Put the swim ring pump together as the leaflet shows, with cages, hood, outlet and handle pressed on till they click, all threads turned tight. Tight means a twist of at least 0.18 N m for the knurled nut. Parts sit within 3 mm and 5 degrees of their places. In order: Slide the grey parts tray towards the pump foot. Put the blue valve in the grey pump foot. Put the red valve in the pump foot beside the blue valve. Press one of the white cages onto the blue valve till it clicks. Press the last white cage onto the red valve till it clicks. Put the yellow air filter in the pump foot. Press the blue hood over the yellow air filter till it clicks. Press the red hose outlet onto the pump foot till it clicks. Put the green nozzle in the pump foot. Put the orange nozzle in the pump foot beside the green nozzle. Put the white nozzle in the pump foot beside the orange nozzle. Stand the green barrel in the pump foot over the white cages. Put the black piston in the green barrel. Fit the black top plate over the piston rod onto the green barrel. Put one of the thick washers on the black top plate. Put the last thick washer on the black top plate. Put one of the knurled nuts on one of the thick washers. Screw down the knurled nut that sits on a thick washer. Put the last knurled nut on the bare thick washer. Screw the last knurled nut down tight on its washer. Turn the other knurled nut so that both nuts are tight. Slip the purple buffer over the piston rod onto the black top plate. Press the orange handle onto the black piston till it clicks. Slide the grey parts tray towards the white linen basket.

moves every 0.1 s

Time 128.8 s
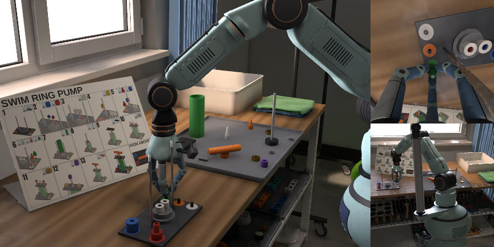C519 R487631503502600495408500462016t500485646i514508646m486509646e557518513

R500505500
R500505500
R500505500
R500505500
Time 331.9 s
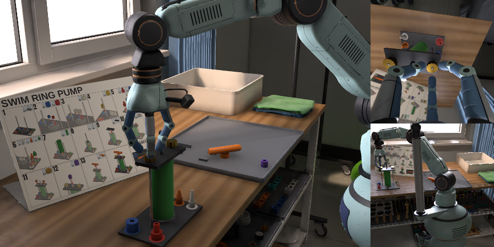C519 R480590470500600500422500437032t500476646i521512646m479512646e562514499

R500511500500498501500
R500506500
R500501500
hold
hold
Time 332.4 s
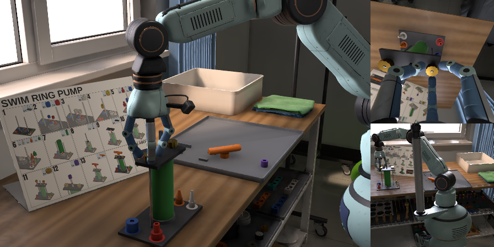C519 R480592470499600500422499437032t500476646i521512646m479512646e562514499

Rt500504500i496498500m503498500
hold
Rt500504500
Rt500504500i496498500m503498500
Rt500502500i496498500m503498500
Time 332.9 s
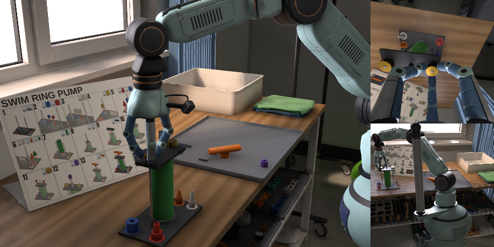C519 R480592470499600500422499437024t500480647i517510646m482510646e562514499

Rt500499500i496498500m499501500
Rt500504498i495498498m505498498
Rt500511495i488493493m513493493
Rt500514494i486492491m516491492
hold
R500500500t500512495m514492493
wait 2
R500500500500512500500
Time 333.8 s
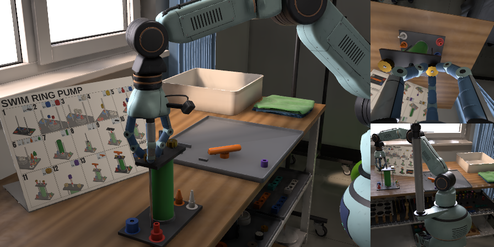C519 R480592470499600500422499437021t500482646i515509646m483509646e562514499

R500500500500523500500
R500500500500525500500
R500500500500524500500
R500500500500521500500
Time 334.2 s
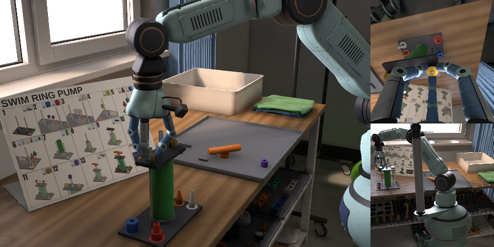C519 R480592470499600500405499468021t500482646i516508646m484510646e562514499

R500500499500518500500
R500500499500518500500
R500500500499518500500
R500500500499518500500i485493492m512491493
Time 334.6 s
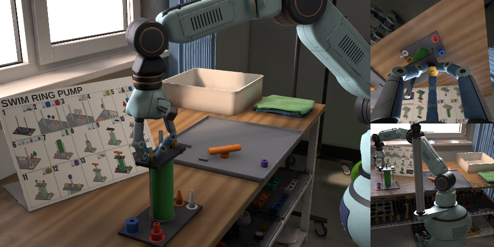C519 R480592470499600500400499495021t500482646i516508646m484510646e562514499

R500500500500517500500
R500500500500517500500
R500500500500518500500
R500499500500518500500
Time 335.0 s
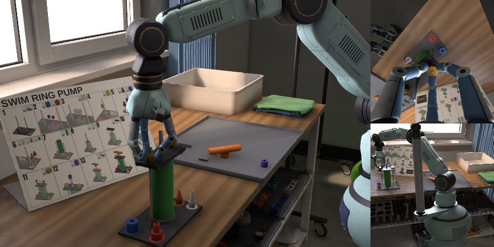C519 R480592470499600499402499521020t500482646i516509646m484510646e562514499

R500500500500518500500
R500500500500518500500
R500499500500518500500
R500500500500517500500
